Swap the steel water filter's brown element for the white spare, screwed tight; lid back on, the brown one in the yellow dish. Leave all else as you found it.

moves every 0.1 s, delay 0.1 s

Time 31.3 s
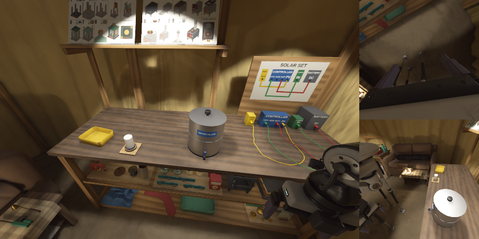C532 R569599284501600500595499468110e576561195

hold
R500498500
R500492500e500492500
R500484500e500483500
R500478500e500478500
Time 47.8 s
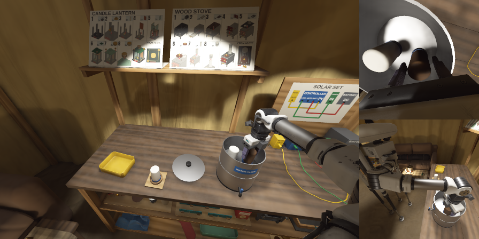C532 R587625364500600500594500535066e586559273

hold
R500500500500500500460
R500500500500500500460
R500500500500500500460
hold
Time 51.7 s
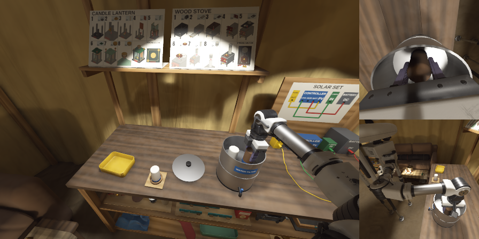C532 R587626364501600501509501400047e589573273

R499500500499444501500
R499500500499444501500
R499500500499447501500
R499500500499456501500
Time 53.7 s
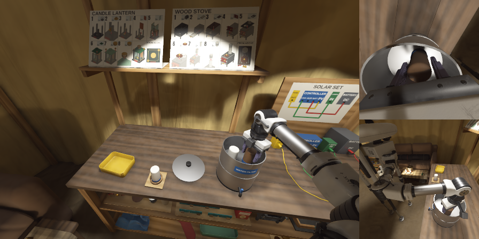C532 R587626364500600500532500405058e589574273

R500500500500555500500
R500500500500554500500
R500500500499554500500
R500500500499555499500
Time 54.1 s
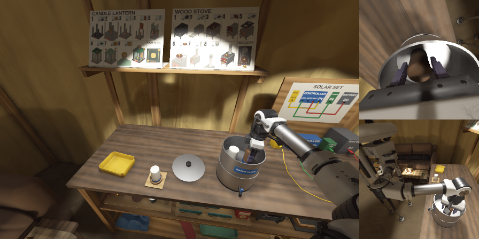C532 R587626364500600500452500412058e589572273

R500499500500555499500
R500500500500555499500
R500500500500555500500
R500500500500555500500
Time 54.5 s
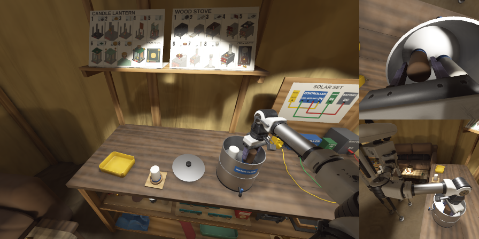C532 R587626364500600500403500476058e588570273

R500500500500555500500
R500500500499555499500
R500500500499555499500
R500500500500555500500
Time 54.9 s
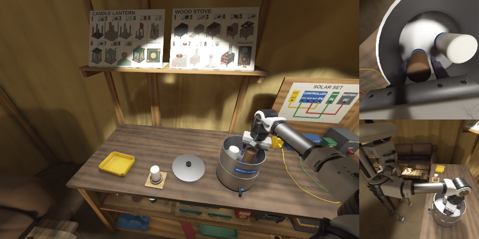C532 R587626364500600500417500556058e588568273

R500500499500552500500
R500500499499540500500
R500499501500526500500
R500500501500513499500
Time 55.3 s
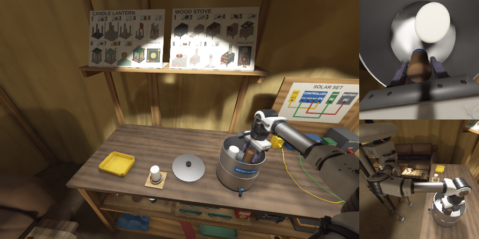C532 R587626364500600500476500597058e587565273

hold
R500500500500501500500
R500500500500500500460
R500500500500500500460
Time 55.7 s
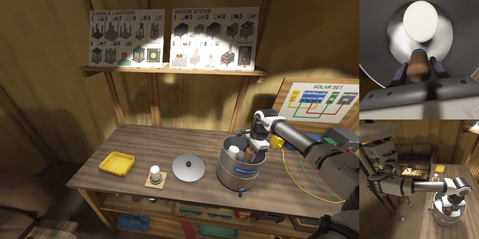C532 R587626364500600500488500599058e587564273

R500500500500500500460
R500500500500500500460
R500500500500500500490
R500500500500500500490
R500500500500500500490
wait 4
R500500500500491500500e501505500
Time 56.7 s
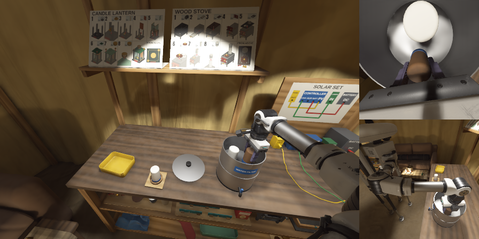C532 R587626364500600500488500599047e587564273

R500499500500481500500
R500499500500466501500
R500499500500452501500
R500499500500446501500
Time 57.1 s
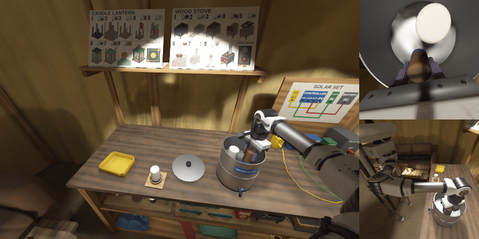C532 R587626364500600500460500592047e588566273

R500499501500446501500
R500499501500445501500
R500499501500445501500
R500500501500445501500
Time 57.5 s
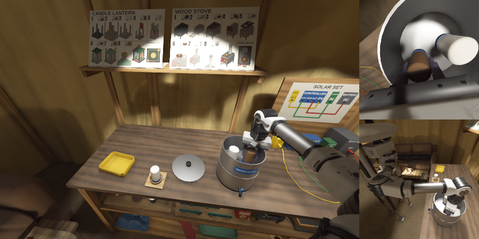C532 R587626364501600500406501533047e588568273

R499500501500445502500
R499500501500445502500
R499500501500445502500
R499500501500445502500
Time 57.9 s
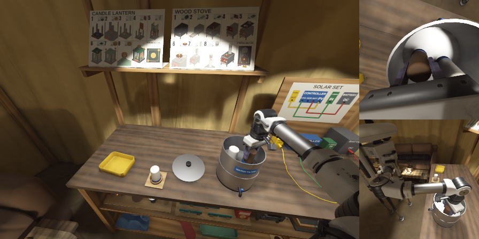C532 R587626364501600500412501453047e588570273

R499500501500445502500
R499500501500445502500
R499500500499445502500
R499500500499445502500
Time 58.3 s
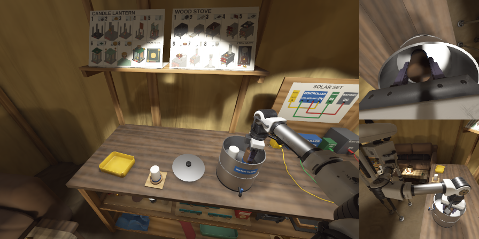C532 R587626364501600501475501403047e589572273

R499500500499445502500
R499500500499445502500
R499500500499445501500
R499500500499445501500
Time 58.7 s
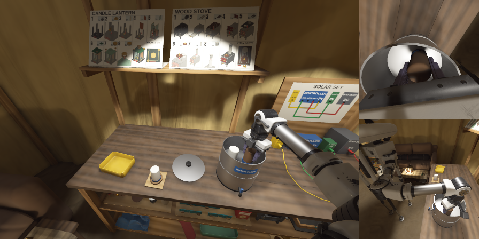C532 R587626364501600501555500416047e589573273

R499500500499447501500
R499500500499459501500
R499500500499474501511
R499500500499487501500
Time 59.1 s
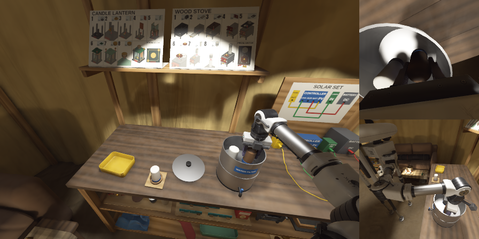C532 R587625364500600501597500475047e589574273

hold
hold
hold
hold
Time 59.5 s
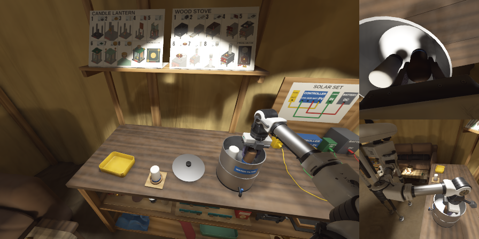C532 R587625364500600500599500487047e589575273

hold
hold
R501500500500501500500
R500500500500508500500
